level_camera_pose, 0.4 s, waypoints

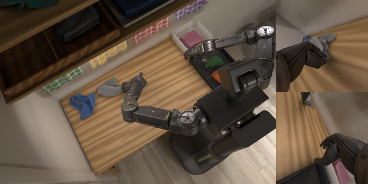R 231 1351 762, 0 100 0, -95 0 32, 44, tips 13 11 104, 18 67 105, 3 68 106, -10 68 102, -23 69 92. L -215 1434 595, -7 100 1, 99 7 -15, 1, tips 13 -35 102, 18 -48 105, 3 -49 105, -10 -45 103, -24 -46 92. Base. Camera 2288, -9 93 36, 100 10 0
R558838440500600500405500532044t500500500i500500500m500500500r500500500l500500500 L446858399493600501599507485001t500500500i500500500m500500500r500500500l500500500 B500500500

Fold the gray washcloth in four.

L449858398493600501598507481000t501491497i500508497m500503499r500501500l500501500
